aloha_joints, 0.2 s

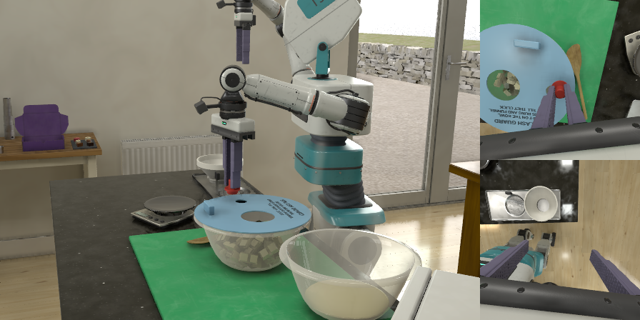R joints -7 143 51 89 149 -114 41, 300 -250 435, 0 0 -100, 0 -100 0, 128. L joints 120 70 -104 80 -82 106 35, 446 496 185, 0 0 -100, 42 -91 0, 18. Torso joints 388. Base. Camera 653 1884 590, -16 -96 -24, -99 16 1
[2.090, 1.224, -1.810, 1.396, -1.437, 1.849, 0.604, 0.14, -0.116, 2.489, 0.882, 1.546, 2.597, -1.994, 0.716, 1.00, 0.388, 0.000, 0.000, 0.000]

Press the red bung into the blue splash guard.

[2.113, 1.214, -1.859, 1.331, -1.442, 1.829, 0.542, 0.00, -0.115, 2.488, 0.882, 1.547, 2.597, -1.994, 0.717, 1.00, 0.388, 0.000, 0.000, 0.000]
